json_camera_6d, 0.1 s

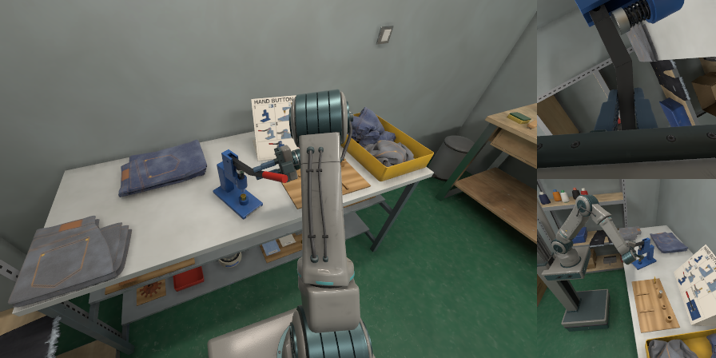R -34 -20 759, -95 31 1, 29 87 41, 18. Base. Head -18 43. Camera 746, 0 -73 -69
{"arm": {"position": [-0.034, -0.020, 0.759], "rotation": [-0.122, -0.392, 0.912, 0.287, 0.865, 0.411], "gripper": 0.018}, "base": [0.000, 0.000, 0.000], "head": [-0.313, 0.756]}

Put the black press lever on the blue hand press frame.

{"arm": {"position": [-0.038, -0.023, 0.762], "rotation": [-0.123, -0.393, 0.911, 0.283, 0.866, 0.412], "gripper": 0.000}, "base": [0.000, 0.000, 0.000], "head": [-0.313, 0.756]}
